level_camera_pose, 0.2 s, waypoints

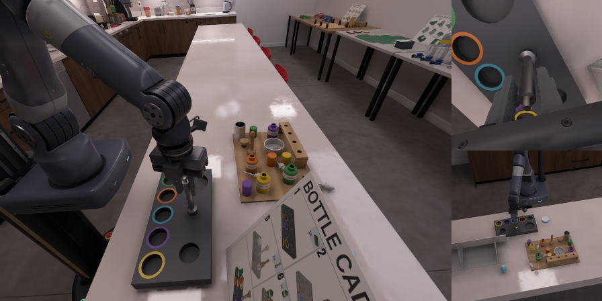R -110 378 320, 0 100 0, 98 0 -22, 26. Base. Camera 508, -3 63 77, 100 4 0
R473595330500600500598500478026 B500500500

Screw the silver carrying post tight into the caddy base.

R473595330500600500597500478002
